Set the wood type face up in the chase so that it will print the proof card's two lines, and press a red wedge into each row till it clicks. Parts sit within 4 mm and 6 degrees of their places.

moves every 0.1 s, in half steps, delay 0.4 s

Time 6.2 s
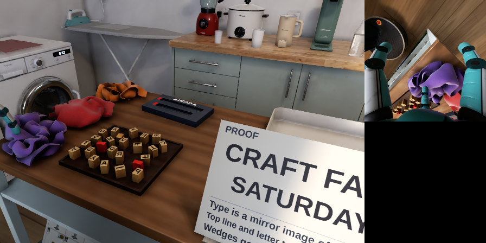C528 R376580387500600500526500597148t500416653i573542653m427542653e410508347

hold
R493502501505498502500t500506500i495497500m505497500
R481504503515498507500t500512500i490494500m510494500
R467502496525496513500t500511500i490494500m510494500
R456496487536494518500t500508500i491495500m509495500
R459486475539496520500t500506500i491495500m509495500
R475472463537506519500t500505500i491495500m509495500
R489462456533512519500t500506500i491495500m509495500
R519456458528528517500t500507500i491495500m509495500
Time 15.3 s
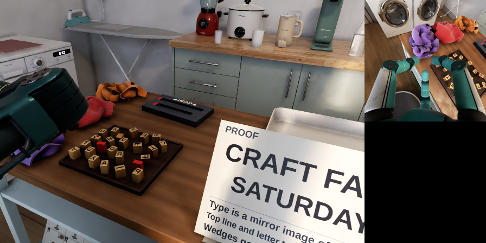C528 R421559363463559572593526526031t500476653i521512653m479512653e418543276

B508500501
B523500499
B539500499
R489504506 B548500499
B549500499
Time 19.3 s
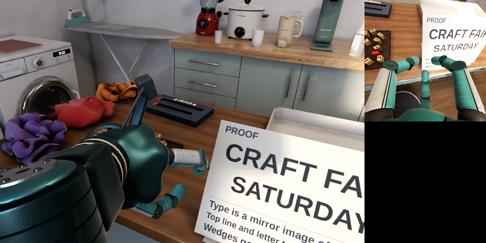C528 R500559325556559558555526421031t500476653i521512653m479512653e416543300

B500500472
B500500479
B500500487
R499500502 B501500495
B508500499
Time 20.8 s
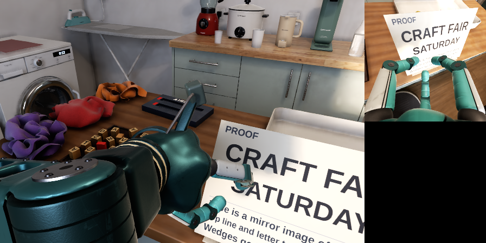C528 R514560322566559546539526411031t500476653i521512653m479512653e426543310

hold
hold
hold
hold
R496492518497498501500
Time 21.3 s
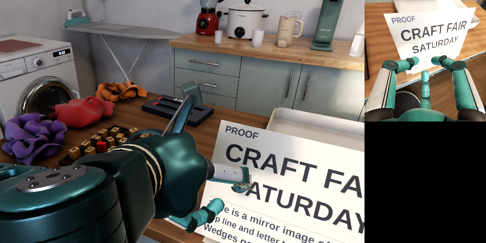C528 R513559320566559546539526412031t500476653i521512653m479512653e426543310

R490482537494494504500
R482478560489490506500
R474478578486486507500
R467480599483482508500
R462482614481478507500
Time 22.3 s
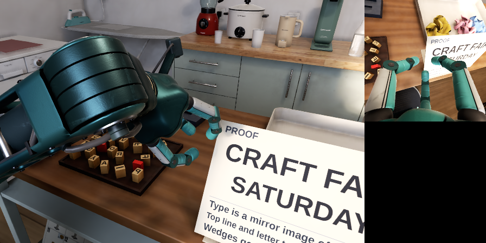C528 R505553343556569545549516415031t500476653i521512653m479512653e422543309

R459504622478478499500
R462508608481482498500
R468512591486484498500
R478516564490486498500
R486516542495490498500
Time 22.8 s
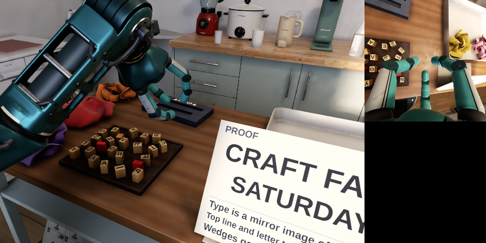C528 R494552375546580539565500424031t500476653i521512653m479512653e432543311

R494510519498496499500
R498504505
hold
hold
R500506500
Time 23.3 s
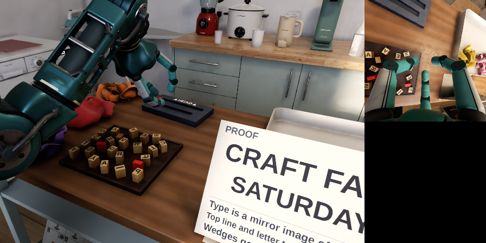C528 R487555396543583534574489434031t500476653i521512653m479512653e439541322

R500516500e500516500
R500532500e502534501
R500546500e500546500
R500556500e497546497
R500554500e497544497
R500546500e498542499
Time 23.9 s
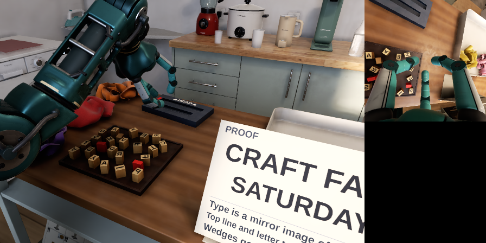C528 R487557396543583534574489434031t500476653i521512653m479512653e439542322

R500540500e502542501
R500542500e500542500
R500538500e501542503
R500526500e506538507
R500510500
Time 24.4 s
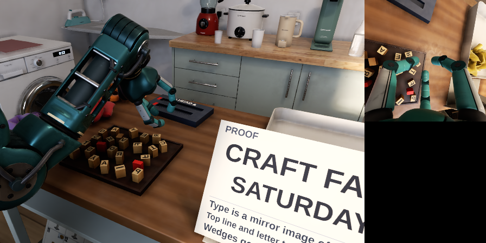C528 R487570396543584534574489434031t500476653i521512653m479512653e439554321

hold
hold
hold
hold
R507518499
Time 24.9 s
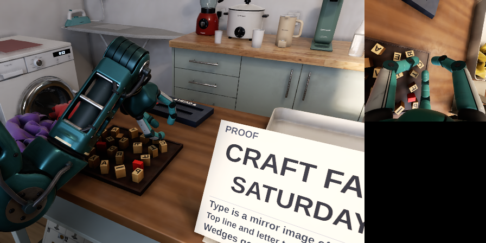C528 R487577396543583534574489434031t500476653i521512653m479512653e440564322

R514534498498502499500
R512542499
R507538499500502500500
R503532499
R500524500
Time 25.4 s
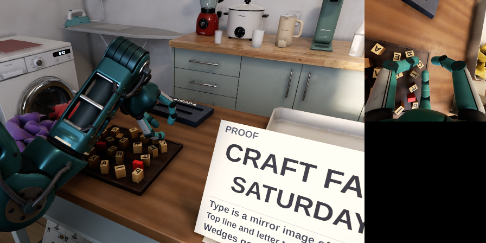C528 R487578396543583534574489434031t500476653i521512653m479512653e439563322

R498516499
R500510500
hold
R500502500
hold
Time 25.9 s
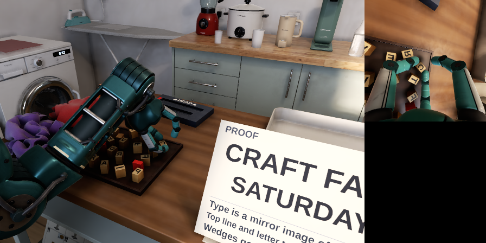C528 R489587396543584533573489433031t500476653i521512653m479512653e437564319

hold
Rt500506500i496497500m505497500
hold
Rt500506500i495497500m505497500
Rt500502499i498499499m504498498
Rt500505497i495497497m507496496
hold
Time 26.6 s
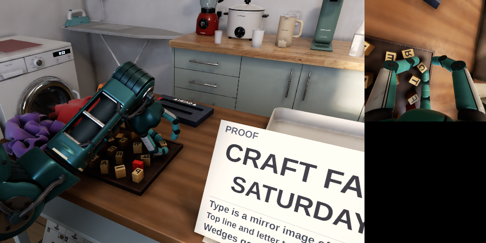C528 R489589396544584533573489433029t500477653i520512653m480512653e437564318

R500498500t500507497i495497498m508495496
R500492500t500506498m508495497
R500480500
R500464500
R504452506500502500500
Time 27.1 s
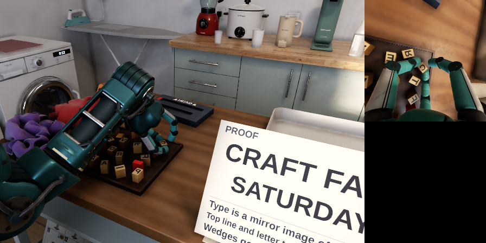C528 R489589396544584533573489433021t500480652i514508651m482510653e437564318

R508444517500508500500
R519446541502520501500
R533452572505534502500
R545456595507546503500
R547458605508550501500
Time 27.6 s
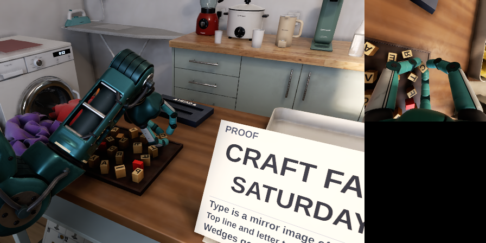C528 R489582396544584533573489432018t500481652i510506649m482510653e439563321

R548460607507552499500
R548460607508552497500
R548460607510552498500
R547462606510550498500
R544468598509546495500
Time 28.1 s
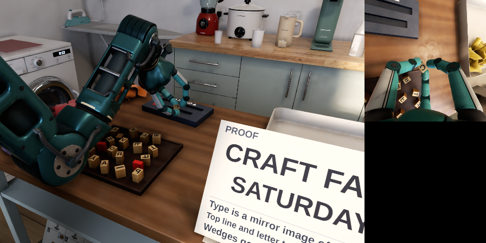C528 R498569415551583521548493413018t500481652i510506649m482510653e448556340

R537474584506540496500
R527484562504530495500
R519490541503518497500
R509498519503508497500
R504500506
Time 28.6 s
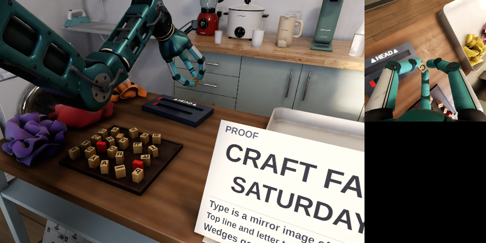C528 R511559441557582501504499400017t500481652i510506649m482510653e454536367

hold
hold
R502502501
R502510501e502506501
R500524500e502520501
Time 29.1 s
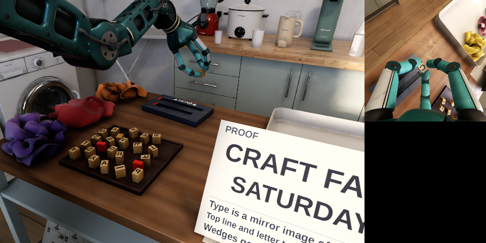C528 R515556451559581494487501401017t500481652i510506649m482510653e455523377

R500540500e500536500
R500552500e500544500
R500550500e500544500
R500544500e500542500
R500540500e500540500
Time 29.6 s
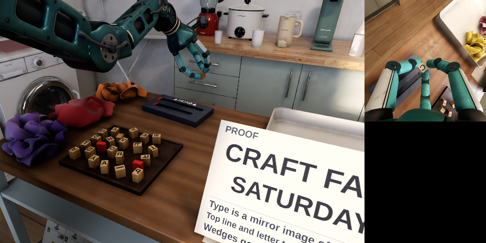C528 R515559451559581494488501401017t500481652i510506649m482510653e455525377

R501538498e500540500
R500538500e500538500
R500540500e500538500
R500538500e500538500
R500528500e501536503
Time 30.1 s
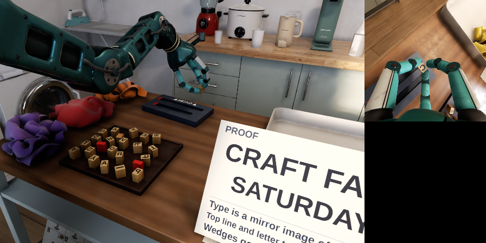C528 R515571451559581494488501401017t500481652i510506649m482510653e455537377

Rm509496496e501522503
hold
R500498500
hold
hold
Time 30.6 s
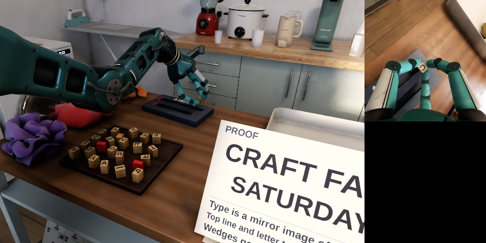C528 R515581451559581494488501401017t500481652i510506649m482510653e455547377

R498510499
R498518499497500501500
R498524499
R500522500
R499518497
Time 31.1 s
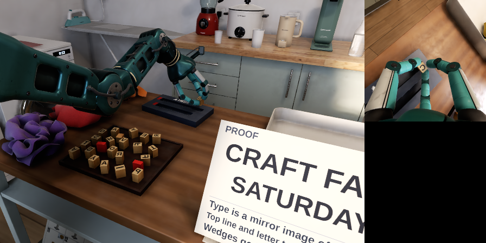C528 R515581451559581494488501401017t500481652i510506649m482510653e455547377

R499510497
R497506497
R497504497
R498504499490500507500
R503506503479500513500
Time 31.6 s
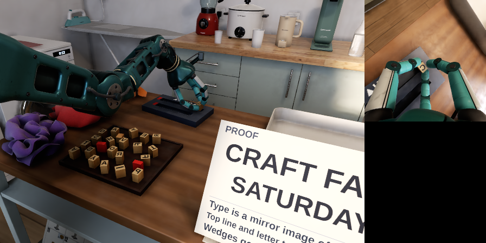C528 R515585451559581493488500401017t500481652i510506649m482510653e455548377

R508508506479500513500
R507508503482500512500
R506504501488500508500
R505502498493500506500
hold
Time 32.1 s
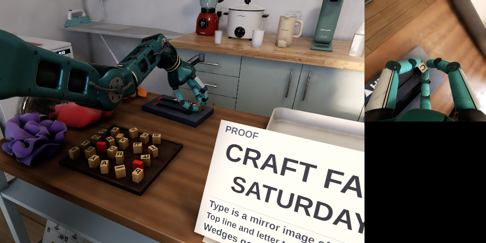C528 R515586451556582488488493401017t500480653i510506649m483510653e457543379

hold
hold
hold
R501500498t500503499m504498498
Rt500501500m501500500
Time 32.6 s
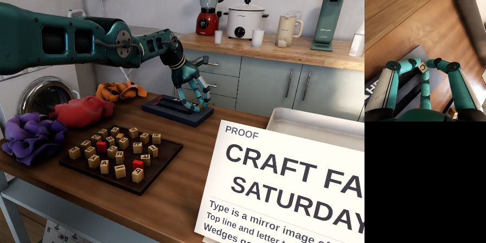C528 R516587451550584480489483402017t500480653i510506649m483510653e460524386

R503500499t500499500i501501500m499500500
Rt500499500i502501500m498501500e502506496
R503498499t500498499i503502500m498501500
R501498498t500498499i503502500m497502500
R501492498t500497499i503502500m496502500
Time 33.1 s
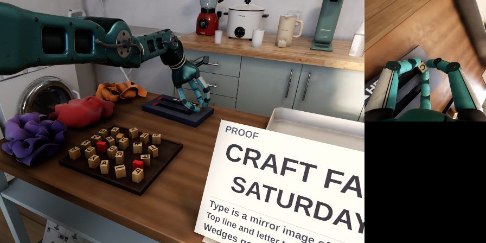C528 R516587451550584480489483402018t500479653i510506649m483510653e460524385

R500486500t500498500i504502501m498501500
R500468500i504502502
R497456497500498500500i505503502
R487464485498494499500t500501500
R476478471496490498500i503502501
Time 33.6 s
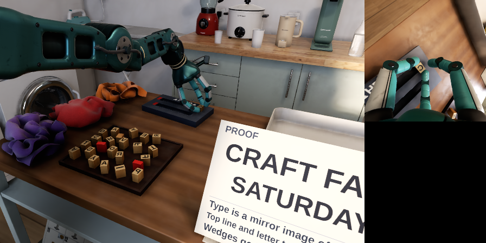C528 R517587451550584479489483402026t500476652i514508649m479512653e460527385

R462488457495486498500i502501501
R452490446493482497500
R444492435491478496500
R432492421491474496500
R424496411489472495500
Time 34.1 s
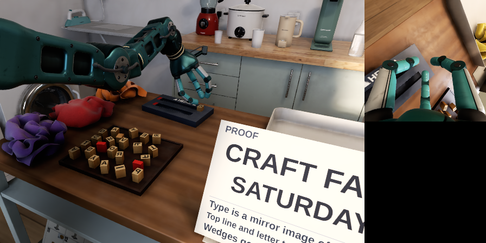C528 R514578448551584481493482402031t500476652i519511652m479512653e458538381

R419500407487470494500
R422502410487470494500
R430506421489474495500
R444510435491480496500
R460514453495486498500
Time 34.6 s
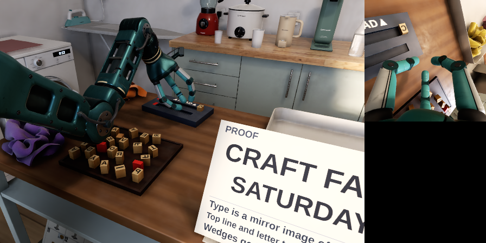C528 R499576430558581488513477404031t500476652i520512652m479512653e449562368

R475514469496490498500
R489512486
R496510498
hold
R500504500
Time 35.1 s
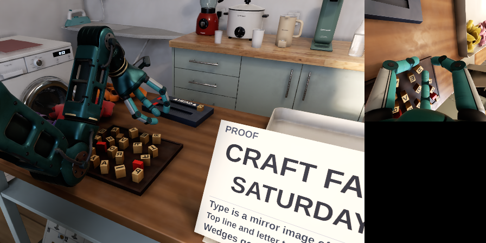C528 R482577411564577497533469411031t500476652i520512652m479512653e440576354

hold
hold
hold
R508514486
R516528474
R514532478
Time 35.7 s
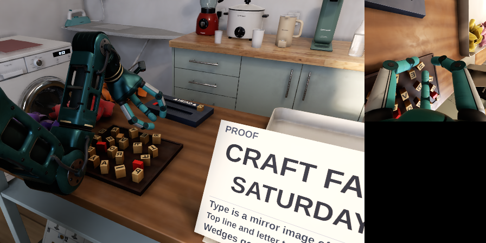C528 R481579409564577497534468412031t500476652i520512652m479512653e439577351

R509526489
R504524495
R500522500
R500516500
R500510500
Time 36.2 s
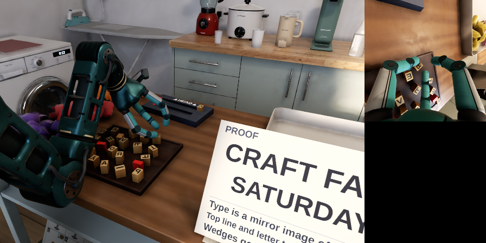C528 R483584405564577497534468412031t500476652i520512652m479512653e439580347

R500506500
hold
hold
hold
Rt500505500i496498500m505497500
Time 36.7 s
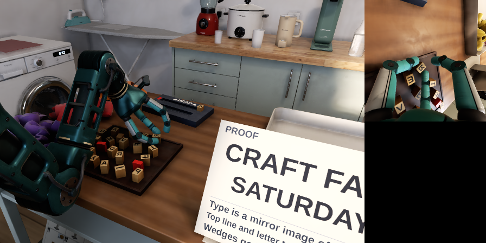C528 R484588405564577497534468412031t500476652i520512652m479512653e439581343

hold
Rt500505500i496498500m505497500
Rt500505500i496498500m505497500
Rt500505500i496498500
Rt500502499i498499499m503498498
Rt500504497i495497497m507496496
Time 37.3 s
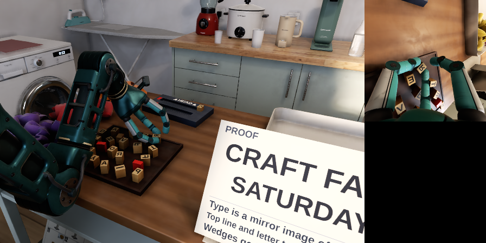C528 R484588405564577497534468412023t500480652i517510652m483510653e439581343

hold
R500498500t500505498i496498498
R500492500
R500478500
R500460500
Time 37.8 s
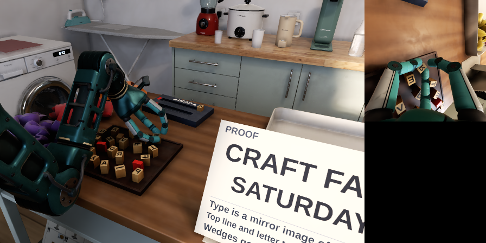C528 R484588405564577497534468412015t500483652i512507651m486508652e439581343

R503450499500510500500
R508448497500530500500
R515460496500556500500
R523478493500584500500
R528494491497600501500
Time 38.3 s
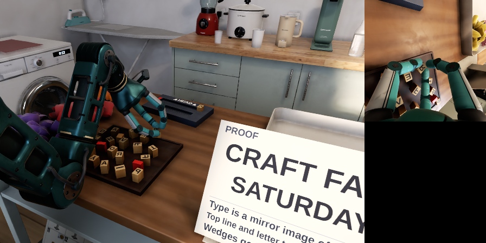C528 R484582405564577497534468411012t500484652i509505649m486508652e440580346

R528502491500604500500
R524518491501586498500
R517538492501558498500
R509552495500530500500
R503552499
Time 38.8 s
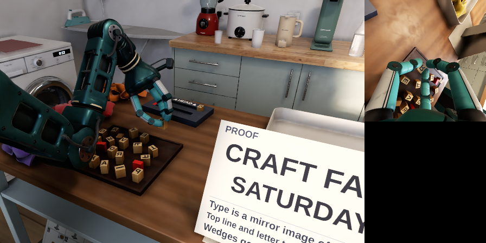C528 R489575402547577458472467410012t500484652i509505649m486508652e442570361

R500542500
R498526499
R500512500501500498500
hold
R500502500
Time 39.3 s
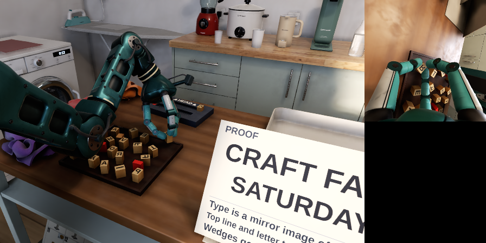C528 R491586400529577443441467426012t500484652i509505649m486508652e446566365

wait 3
Rt500502499m503498499
Rt500501500m501500500
Rt500499500i501501500m499500500
R501498498t500498500i502501500m499501500
Rt500498499i503502500m498501499
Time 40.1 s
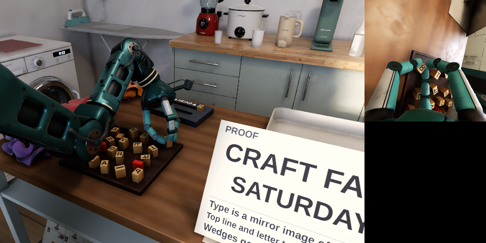C528 R491588400529577443440468426012t500484652i509505649m486508652e446567364

R501498498t500497499i503502500m498501499
R501494498t500495500i507504502m495503500
R500484500i507504503
R501470503505498504500i506504503
R501462503515496511500i504502501
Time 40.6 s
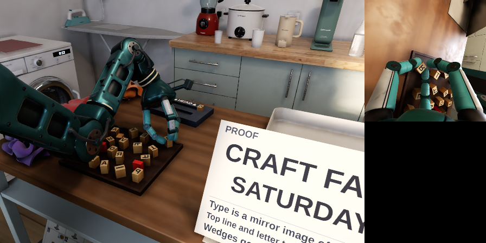C528 R491588400530577443441468426017t500481652i511506649m484509652e446567364

R505464504534486526500
R506474505549474542500i502501500
R509482504554464551500
R508484501551458552500
R502488495541460549500
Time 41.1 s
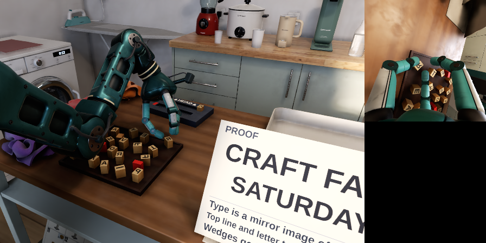C528 R491582401528580447443470424030t500476652i519511652m479512652e447566365

R498492490530462546500
R495496487520470538500
R493500486514480528500
R496504489508490517500
R497508497503496508500
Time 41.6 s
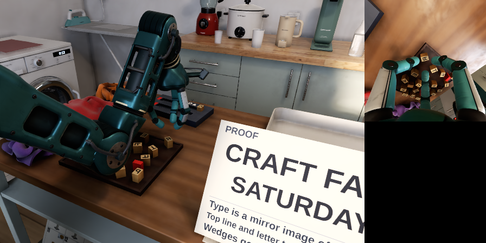C528 R492578402499600491479491403031t500476652i521512652m479512652e462567355

R500508500
hold
hold
hold
R496518498500498500500
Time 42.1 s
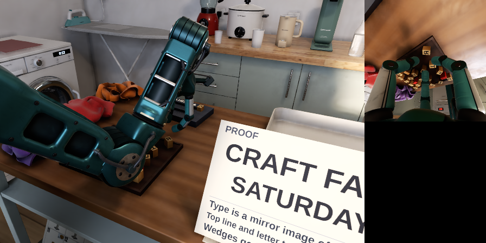C528 R490578400478598501497500400031t500476652i521512652m479512652e469568349

R492534499
R492542499
R496538500
R498532499
R500524500
